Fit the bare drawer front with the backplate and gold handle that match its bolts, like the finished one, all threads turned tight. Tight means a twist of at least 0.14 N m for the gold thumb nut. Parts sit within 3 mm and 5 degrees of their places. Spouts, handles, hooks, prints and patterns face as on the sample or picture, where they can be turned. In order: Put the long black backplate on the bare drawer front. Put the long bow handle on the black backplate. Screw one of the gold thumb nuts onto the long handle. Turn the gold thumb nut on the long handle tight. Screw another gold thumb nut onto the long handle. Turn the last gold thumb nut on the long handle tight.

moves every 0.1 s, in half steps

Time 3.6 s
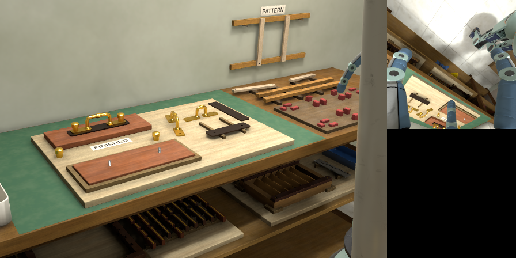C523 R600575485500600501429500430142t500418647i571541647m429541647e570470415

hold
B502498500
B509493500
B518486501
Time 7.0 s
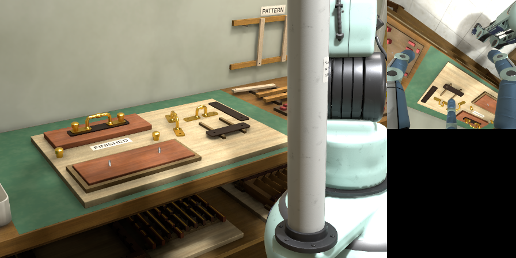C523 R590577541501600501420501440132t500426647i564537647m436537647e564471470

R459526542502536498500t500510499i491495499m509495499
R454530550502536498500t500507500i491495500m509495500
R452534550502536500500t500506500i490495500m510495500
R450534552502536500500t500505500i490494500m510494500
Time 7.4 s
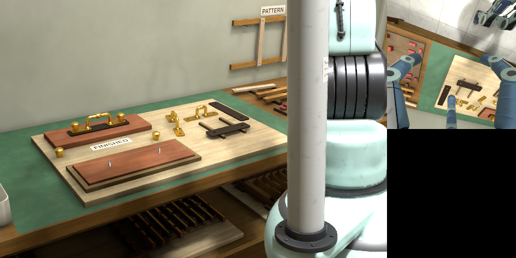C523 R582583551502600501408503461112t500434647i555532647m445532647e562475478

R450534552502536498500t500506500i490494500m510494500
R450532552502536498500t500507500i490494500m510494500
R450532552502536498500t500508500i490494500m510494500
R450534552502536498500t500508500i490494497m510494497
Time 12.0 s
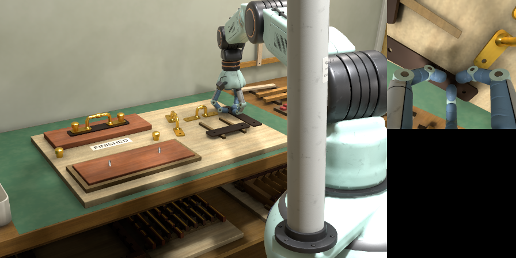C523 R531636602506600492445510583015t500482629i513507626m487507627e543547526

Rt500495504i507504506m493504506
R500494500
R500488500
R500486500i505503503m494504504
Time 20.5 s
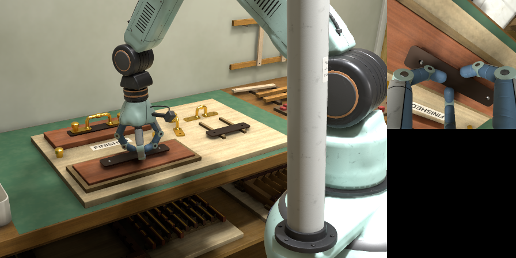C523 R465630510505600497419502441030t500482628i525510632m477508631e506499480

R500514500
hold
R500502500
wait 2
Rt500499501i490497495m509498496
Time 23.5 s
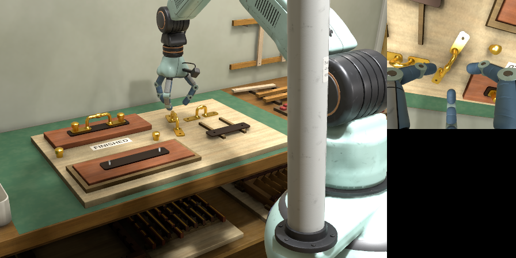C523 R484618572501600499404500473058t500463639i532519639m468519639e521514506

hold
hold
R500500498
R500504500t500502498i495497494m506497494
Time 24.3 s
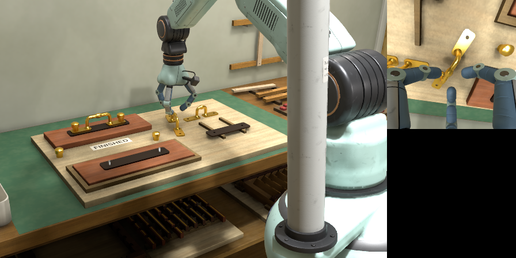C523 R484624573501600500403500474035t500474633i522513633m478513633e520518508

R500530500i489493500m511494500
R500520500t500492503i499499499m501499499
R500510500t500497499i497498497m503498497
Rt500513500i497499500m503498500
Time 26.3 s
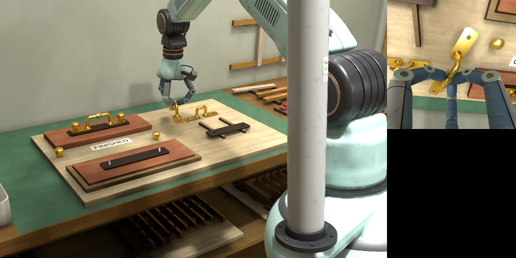C523 R483616571500600501401500485008t500481632i507505630m492505630e521513506

R481434443500536500500
R471454422500538500500m505493495
R468476410498538500500
R466492407498538500500
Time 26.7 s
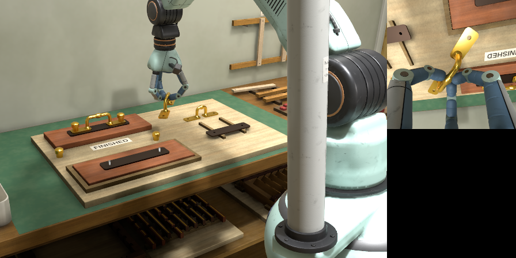C523 R477608554499600501401499514008t500481632i507505630m492505630e520500495

R466498407498536500500
R466500405498536498500i496494496
R466500405500538498500
R466500407500538500500
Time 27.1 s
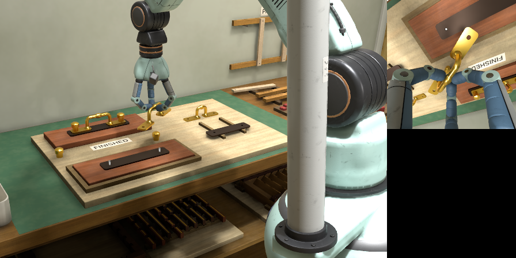C523 R470608533500600501409500541008t500481632i507504630m492505630e517493484

R468500408498538502500
R468506406498538500500
R468518410500538500500
R474536428500538500500
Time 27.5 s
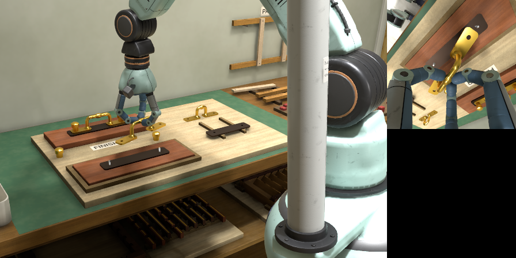C523 R464610516500600501422499562008t500480632i507504630m492505630e514489476

R484548449498538500500
R492546475498538500500t500508495m504493495
R497532492500536502500
R500516498500522502500
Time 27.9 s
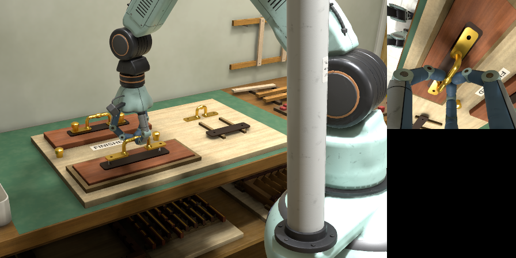C523 R462620509500600501444499583008t500480632i507504630m492504630e509492475

R500504500
hold
Ri497495497
hold
R496502500
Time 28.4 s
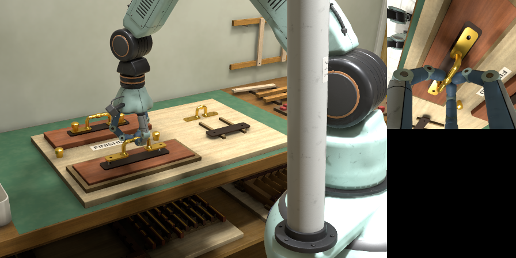C523 R462620509499600501445499583009t500480632i507504630m492504630e509493476

R494504503
R494506503500500498500
R498508502
R500510500
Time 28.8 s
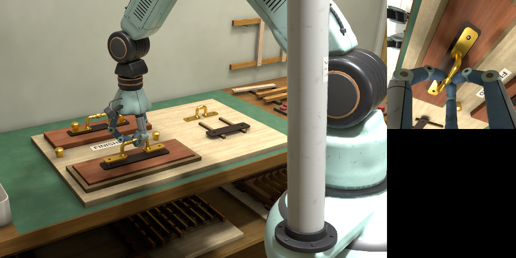C523 R461621509500600501445500583009t500480632i507504631m492504630e508494476

R500512500m503492496
R500510500
R500508500
hold
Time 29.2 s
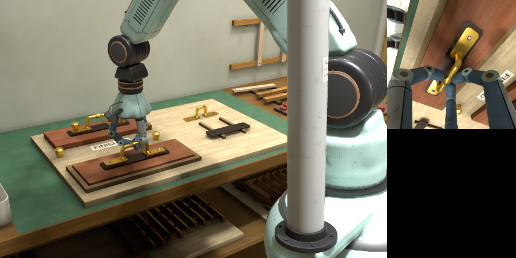C523 R461624509500600501445500583009t500480632i507504630m491504631e507495477

R500502500
hold
hold
Rt500508496i498496498m504495496
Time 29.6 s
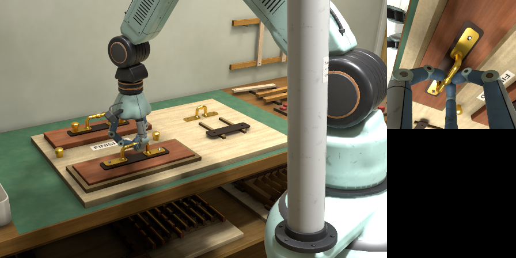C523 R461624509500600501444500583009t500480632i507504630m491504630e507495477

Rt500501502i505500506m497498504
Rt500483513i525512517m476511517
Rt500456517i542523521m455525520
Rt500444511i555534511m445534512
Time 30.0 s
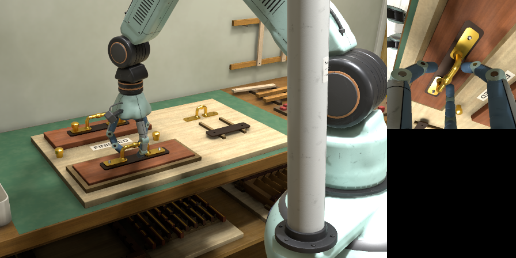C523 R461624509500600501445500583068t500453648i535518650m464518649e507496477

Rt500455502i542527501m458528501
Ri526517495m476516496
Rt500491498i512508496m489507497
hold
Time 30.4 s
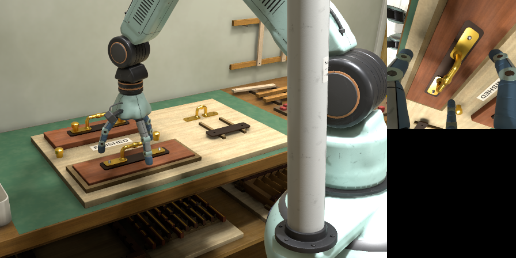C523 R461624509500600501445500583142t500419647i569540647m430540647e507496477

hold
R500478500t500505501i495497500m505498500
R502458504500498500500t500515500i490494500m510494500
R508448523500488500500t500512500i490494500
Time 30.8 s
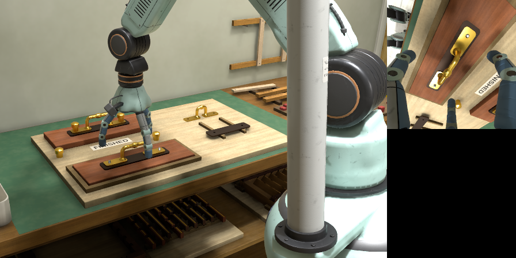C523 R461618510500600501443500582130t500428647i563537647m436537647e509493476

R514450547500478500500t500509499i491494499m508495499
R522468568500472500500t500505499i491494499m509495499
R527486584500468500500t500505500i490494500m509495500
R530498590498466500500t500505500i489494500m510494500
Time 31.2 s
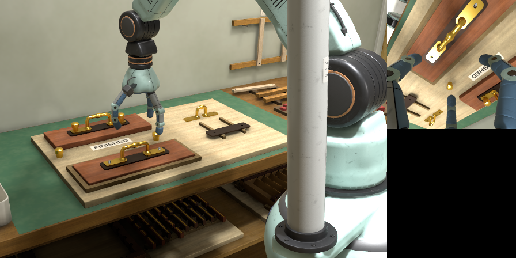C523 R466612526500600500426500568108t500435647i552530646m446531647e514492480

R528502592500466500500t500507500i489494500m510494500
R528510588500466500500t500508500i489494500m510494500
R525518578500466500500t500508500i489494500m510494500
R519528559500464500500t500508500i489494500m510494500
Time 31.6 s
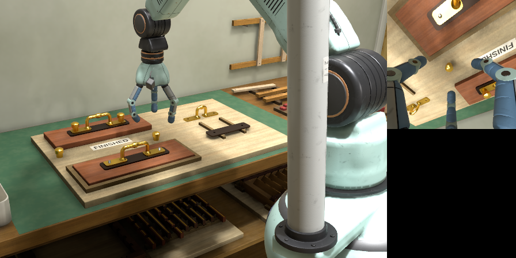C523 R471614542500600500413500549087t500443647i541524647m456525647e515499490

R511532533502468500500t500508500i490494500m510494500
R505522514502480500500t500509500i491494500m511494500
Rt500510500i496497500m509495500
R500500500t500512500i496498500m505498500
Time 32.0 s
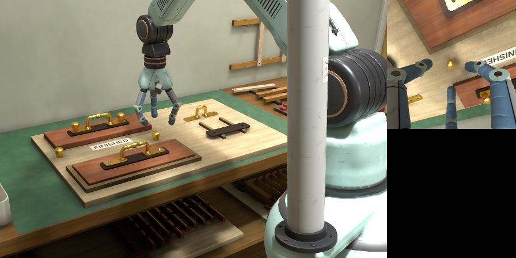C523 R472618547500600500406500535063t500454647i531517647m468518647e515502493

Rt500512500m503498500
Rt500503500i494497499m506497499
Rt500513496i480489492m520488492
R500502500t500505500i496498500m505497500
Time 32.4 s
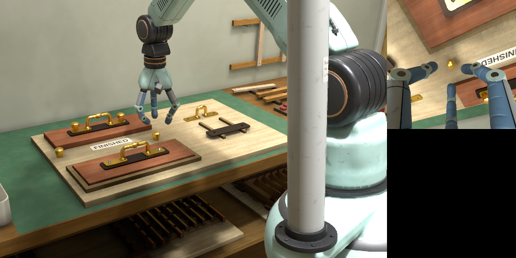C523 R472618547500600500406500535045t500464646i524514645m476514645e515502493

R500516500i498499501m502499501
R500530502t500501502i502501504m498501504
R500538502t500504501m502499502
R500540500t500505500i497498500m504498500
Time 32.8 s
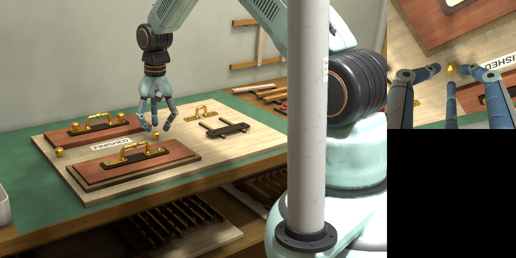C523 R472625547500600500406500535034t500471647i520512647m480511647e514505495

R500530500t500505500i496497500m505497500
R500520500t500506500i496497500m505497500
R500510500t500505500i496498500m505497500
Rt500505500i496498500m505497500
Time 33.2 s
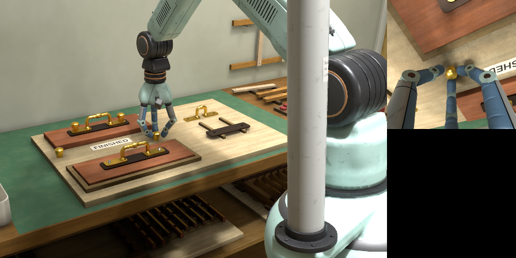C523 R472629547500600500406500535023t500478647i516509647m485508647e513508496

Rt500505500i496498500m505497500
Rt500505500i499500500m501500500
Rt500502499i497499499m503499498
Rt500506497i491495495m510495494
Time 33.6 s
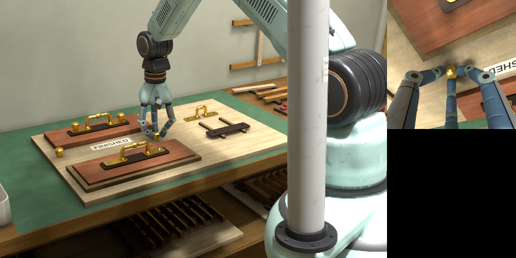C523 R472629547500600500406500535019t500481647i516509647m486508647e513508496

Rt500510495i485491492m516491491
Rt500512495i483490491m517490491
Rt500511495i484491491m516491491
hold
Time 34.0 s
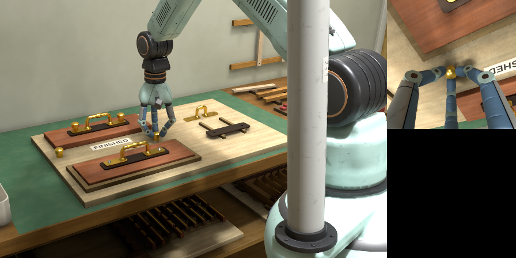C523 R472629547500600500406500535017t500481646i514508646m488507646e513508496

hold
R500486500
R500470500500498500500
R501448494500490502500
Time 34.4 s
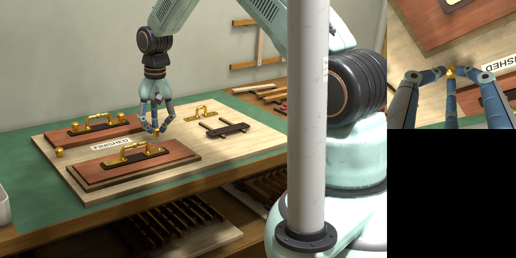C523 R472625547500600500406499534017t500481646i514508646m488507646e513506495

R505434484500480500500
R506432457500474500500
R508444431500470500500
R510468411500470500500
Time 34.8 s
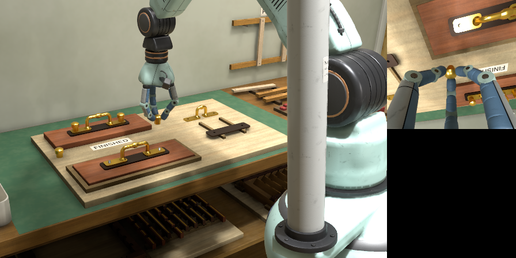C523 R474611536499600501401499515017t500481646i514508646m488507646e518494487

R514492404500470498500
R513516413500468498500
R508530431498468500500
R504534457498470500500
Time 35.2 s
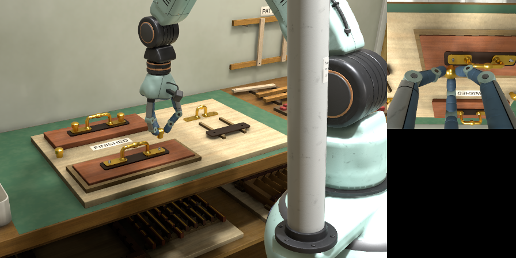C523 R476616519499600501400499491017t500481646i514508646m488507646e519488479

R503528484500472500500
R502516498500482500500
R500506500
hold
hold
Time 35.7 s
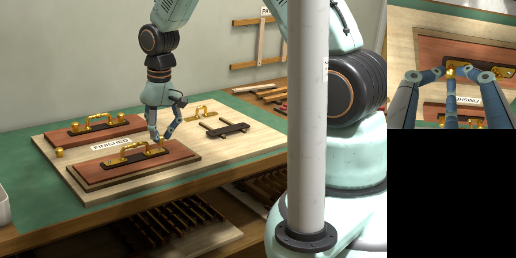C523 R477619518499600501402499480017t500481646i514508646m488507646e517489479

R498506500498500498500
R496512500
R496514500
R498512500
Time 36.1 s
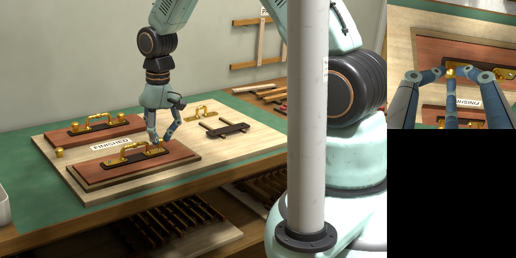C523 R476621518500600500402500480017t500481646i514508646m488507646e516491480

R500508500
R500506500500502500500
R502502500500514500500
R504502498500530500500t500512495m515492492
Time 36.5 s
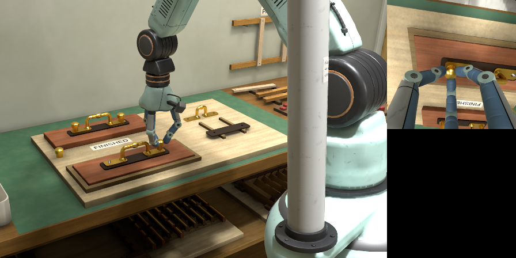C523 R476622518500600500401500484016t500481646i514508646m488507646e515491481

R504502498500560500500
R504502498500586500500
R504502498500600500500
R502502498500602498500
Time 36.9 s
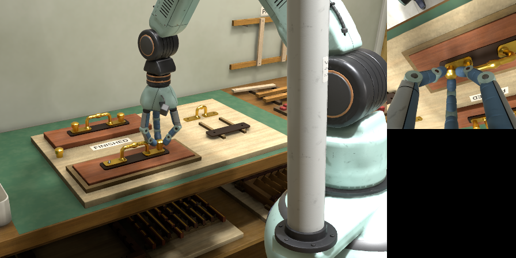C523 R476622518499600500408499539016t500482646i514508646m487507647e516491481

R502502498500604498500
R500502496500602500500
R500502496500602500500
R500502498500604500500
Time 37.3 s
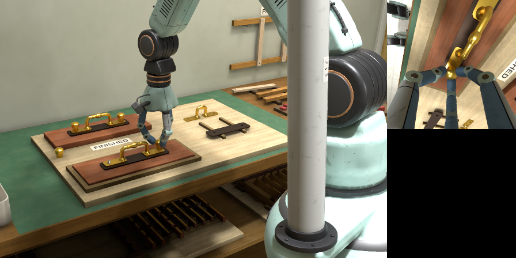C523 R477622518500600500461500592016t500482646i514509646m487507647e516491481

R500502498500602500500
R498500498500602500500
R498500498500602500500
R498502498500602500500
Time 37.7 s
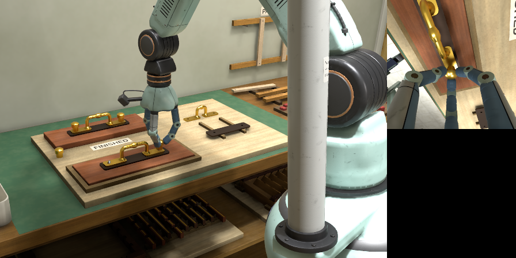C523 R477622518500600500526500597016t500482646i514509646m487507647e516491481

R498502498500602500500
R496500498500602500500
R496500500502604500500
R496502500502602500500
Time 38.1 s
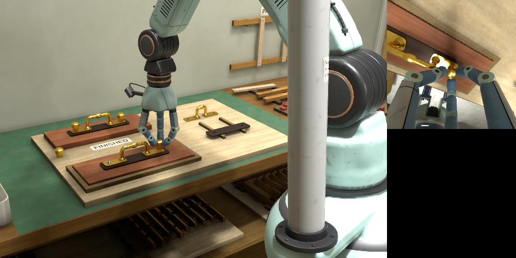C523 R477622517500600500590500544016t500482646i514509646m487508647e516491481

R498500500500602500500
R498500500500602500500
R498502502502602500500t500510495i486490492m516490490
R498500502502596500500
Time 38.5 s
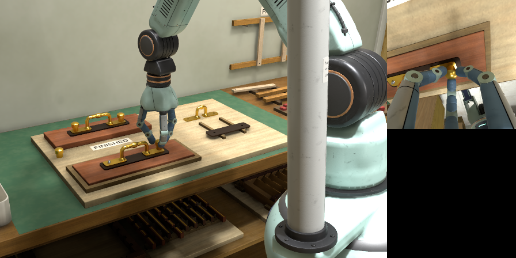C523 R477622517500600500595500470016t500482646i514509646m487507647e516491481

R498500502500558500500
R498500502500522500500
hold
hold
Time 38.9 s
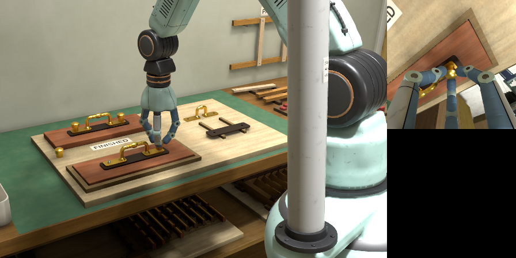C523 R477622517500600500584500445017t500482646i514509646m488507647e515491481

R500494502t500508496i489493494m512493493
R500488502500490500500t500503499i496498498m504498498
R500488504500452500500t500499500i501501500m499501500
R498492502500412500500t500497500i503501500m498502500
